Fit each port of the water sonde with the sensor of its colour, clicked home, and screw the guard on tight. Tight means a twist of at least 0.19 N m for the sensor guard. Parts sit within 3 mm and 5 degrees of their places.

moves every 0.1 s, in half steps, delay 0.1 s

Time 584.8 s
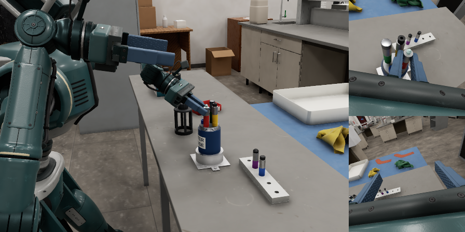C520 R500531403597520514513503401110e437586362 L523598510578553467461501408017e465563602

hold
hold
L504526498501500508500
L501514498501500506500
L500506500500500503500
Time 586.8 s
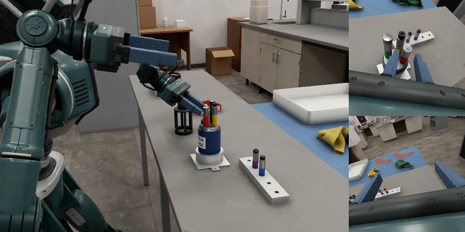C520 R500532403597520514513503401110e437586362 L518597511578554467461500408031e463562603

L467494438499490502500
L490494410500490503500
L510492400502490501500e578494379
L533492402502490501500
L552494411499490502500
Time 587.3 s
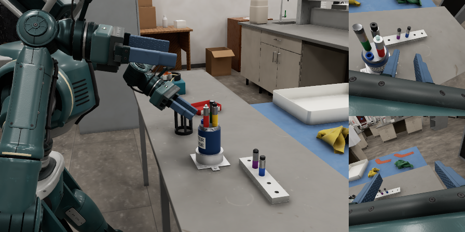C520 R500532403597520514513503401110e437586362 L513595495580554474469500405031e478562584

L570502427499490502500
L584514445500492500500
L592530467500492500500
L594546485500490500500e506520469
L590560503499490502500e502524477
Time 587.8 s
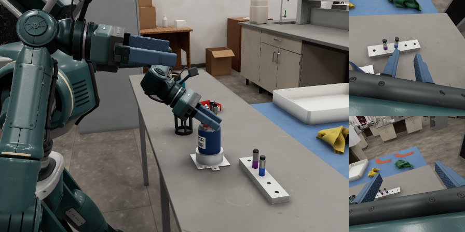C520 R500532403597520514513503401110e437586362 L531597477581555481477500403031e485564563

L586568515500492500500
L576572519502492501500
L561568518500494500500
L540552513
L524534508500498500500
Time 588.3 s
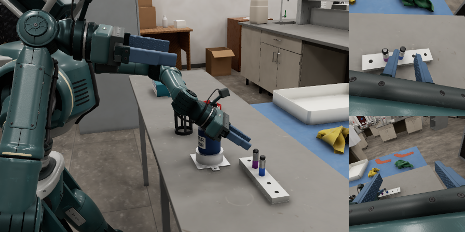C520 R500532403597520514513503401110e437586362 L552614479582557488485500401031e486572557

L509518504
hold
hold
hold
L508512499
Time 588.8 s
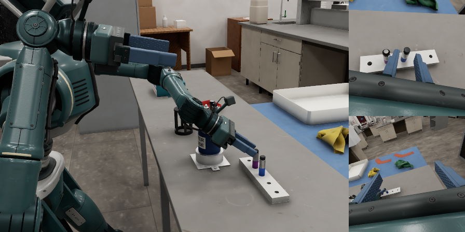C520 R500532403597520514513503401110e437586362 L555619480582557489486500401031e485574557

L517524498
L525538496
L528542496
L522534497
L516522499
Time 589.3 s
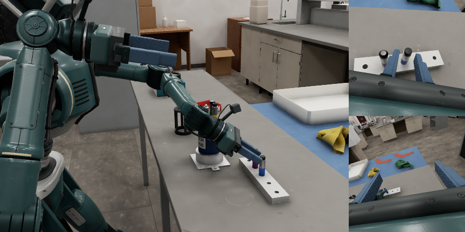C520 R500532403597520514513503401110e437586362 L559626480582557489486500401031e485578553

hold
hold
hold
L500500500
L500500500500502500469
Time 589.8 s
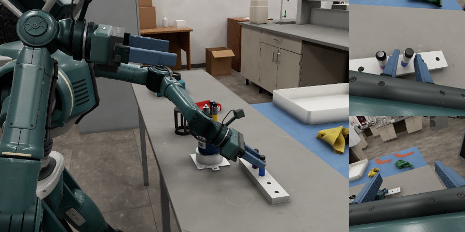C520 R500532403597520514513503401110e437586362 L561628480582557489486500401031e484579552

hold
L500500500500500500500
hold
hold
L500492500
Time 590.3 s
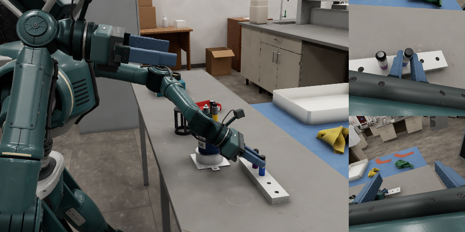C520 R500532403597520514513503401110e437586362 L561628479582557488486500401016e484579552

L500480500
L498462499e506472505
L496446499
L486430499500504500500
L472420497500506500500
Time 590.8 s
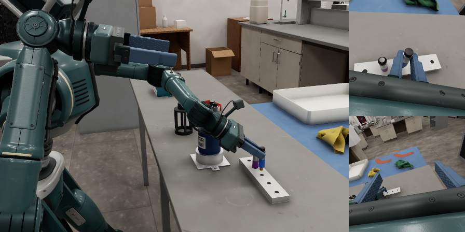C520 R500532403597520514513503401110e437586362 L560620479582557488485500401016e485575553

L458408493500510500500
L449402492500512500500
L444398491500512500500e499442532
L442402494500512500500e496440525
L437404500500512500500e493446532
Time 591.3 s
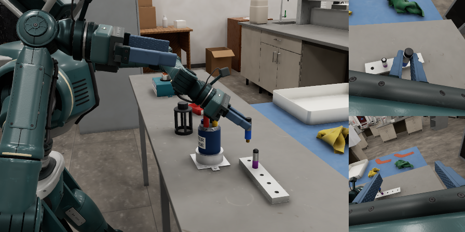C520 R500531403597520514513503401110e437586362 L548595478580556480476500403016e486562561

L431412508500512500500e490452537
L424424521500512500500e484454548
L419436532500512500500
L417456548500512500500
L419476562502512501500
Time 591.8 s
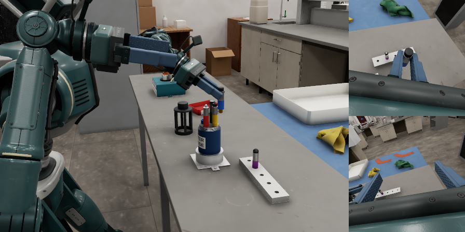C520 R500532403597520514513503401110e437587362 L529575483578556471465500406016e482550572

L426502575500512503500
L438520583499512502500
L452538591500512500500e429528609
L468548596500512500500
L483554597500512500500
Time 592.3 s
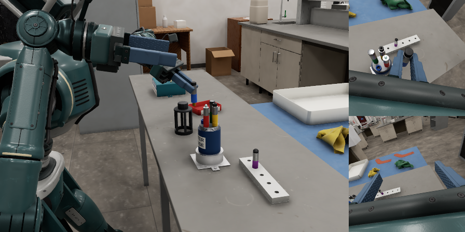C520 R500532403597520514513503401110e437586362 L512578504574556463455500411016e469552596

L497554590500512500500
L514544571500512500500
L529532542502510501500
L541522508502506501500
L545518484500504500500e529504482
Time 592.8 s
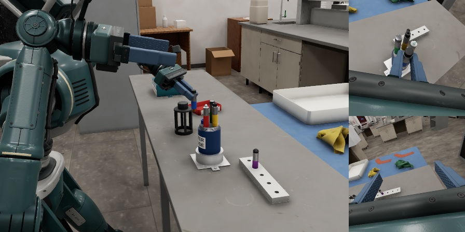C520 R500531403597520514513503401110e437586362 L515589521570557456446500416016e448561615

L536514479e532498481
L522508487500500500500e520500487
L509504494
L502500497
hold
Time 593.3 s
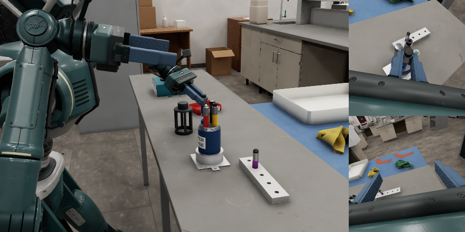C520 R500531403597520514513503401110e437586362 L521592517569557455445500416016e453561611

hold
L500504500498500499500
L500508500497500498500
L500514500497500498500
L500516500
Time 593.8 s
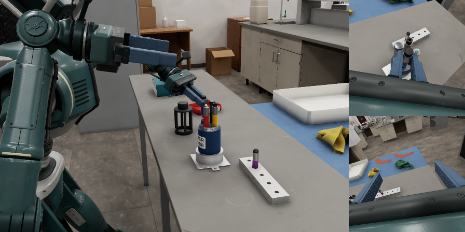C520 R500532403597520514513503401110e437586362 L521593517570556454445500416016e453562611

L499518502
L500520500
L501528498502500501500
L505530496503500502500
L505528496504500505500
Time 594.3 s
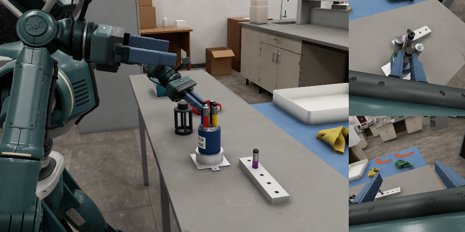C520 R500532403597520514513503401110e437586362 L521598517570555454445500416015e453566611

L507534498504500508500
L508536496
L508536496
L508536496
L508536496
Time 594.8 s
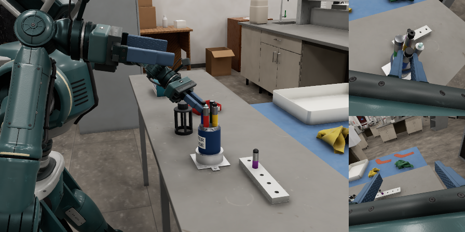C520 R500531403597520514513503401110e437587362 L521598517570555454445501417016e453566611

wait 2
L505522496502500507500
L503510500501500506500
L500502500500500503500e500492500
L500496500e500490503
L500496500500500500500e501494498
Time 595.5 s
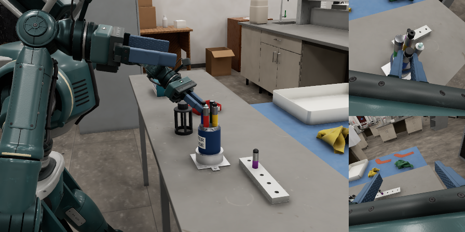C520 R500531403597520514513503401110e437586362 L521598517570555454445500417016e453566611

hold
hold
hold
L499496502500500500515
hold
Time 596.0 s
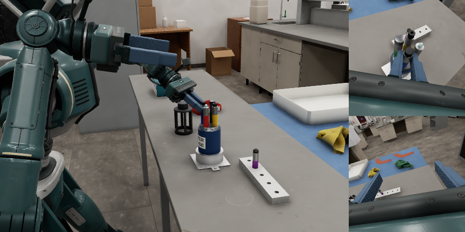C520 R501532403597520514513503401110e437586362 L521598517570555454445500417016e453566611

hold
hold
hold
L491500506
L480498513500498503500
L466496525503496510500
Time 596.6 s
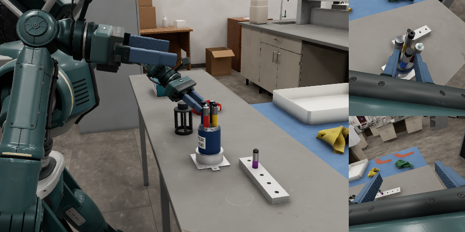C520 R500532403597520514513503401110e437586362 L521598517570555454445500417031e452565612

L458496539506494515500
L461500556510492523500
L470506567512488531500
L481508576514486535500
Re498500499 L487508580515486536500e473472512
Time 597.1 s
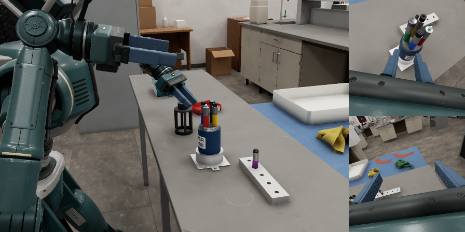C520 R500531403597520514513503401110e437586362 L512597529562568462451497413031e443560617

L489508582515488536500
L489508582515488536500
L489508582514488535500
L489506582514486535500
L489506582515486536500
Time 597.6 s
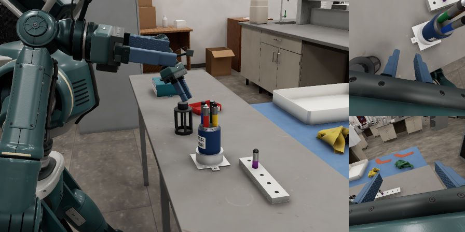C520 R500532403597520514513503401110e437586362 L508600551540589479463495407031e438556619

L489504582516488535500
L490506580515488534500
L488508579515488534500e508490496
L490516567513488530500e512492494
L493522552510490523500
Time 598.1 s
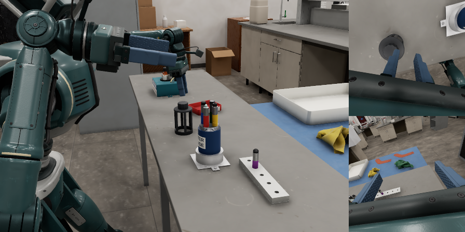C520 R500532403597520514513503401110e437586362 L505601572512599494475497403031e438554619

L496526532506494515500
L496524515
L498514503502500501500
L500506500
hold
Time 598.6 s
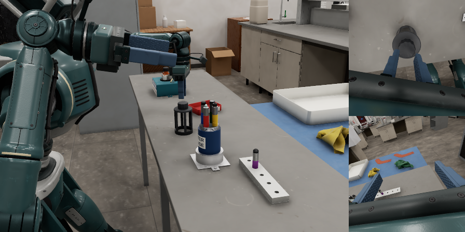C520 R500532403597520514513503401110e437586362 L504606580500600500480500402031e440555619

hold
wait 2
L502510501500500500533
L502524501
L502536501
L500542500
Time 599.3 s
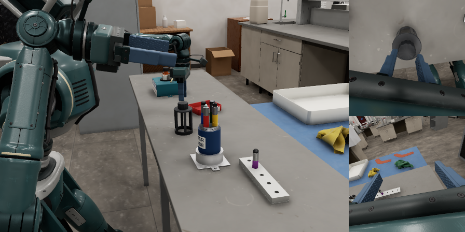C520 R500532403597520514513503401110e437586362 L504609580500600500480500402043e440555619

L500534500
L500524500
L500512500
hold
hold
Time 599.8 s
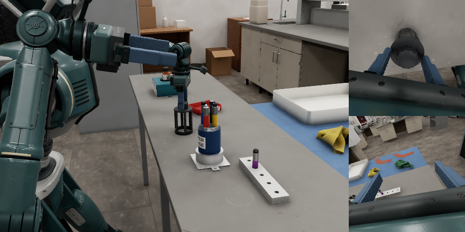C520 R500532403597520514513503401110e437586362 L505616580500600500480500402064e440558619

hold
L500500500500500500460
L500500500500500500460
L500500500500500500460
L500500500500500500460
L500500500500500500460
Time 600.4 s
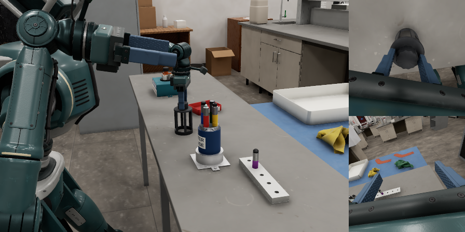C520 R500532403597520514513503401110e437586362 L504616580500600500480500402044e440558619

L500500500500500500490
L500494500500500500490
L500486500500500500490
L501464496500496500500
L503440490500490500500
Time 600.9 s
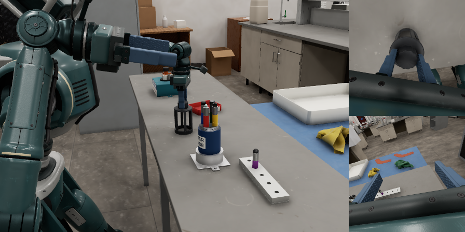C520 R500532403597520514513503401110e437586362 L505615580500600500480500402041e440557619

L507418478500484500500
L510404467500476500500e528460483
L512396461500468500500
L513394460500466500500
L512398457500466500500
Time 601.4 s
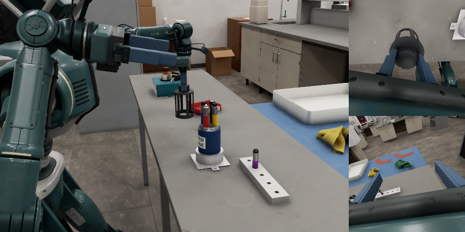C520 R500531403597520514513503401110e437586362 L506597575500600500494500400041e445550616

L515400454500466500500
L516410445500466500500e541450458
L520428430500466500500e540438450
L525446414500466500500e544442441
L530458403500466500500e550450430
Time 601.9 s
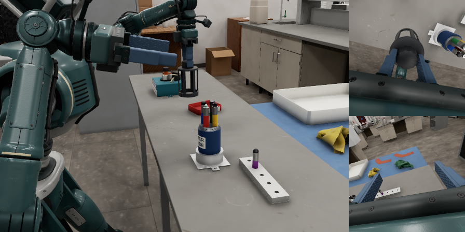C520 R500532403597520514513503401110e437586362 L511570560500600500528500404041e455537606

L532466397500466500500
L532470397500466500500
L531476398498466499500
L530484403498468499500
L527492410498472499500
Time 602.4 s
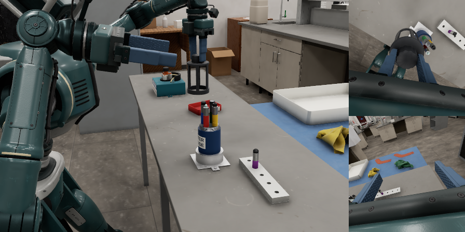C520 R500532403597520514513503401110e437586362 L519561534500600500556500417041e468527585

L523500422500480500500
L518502443500490500500
L510504463
L506502482
hold
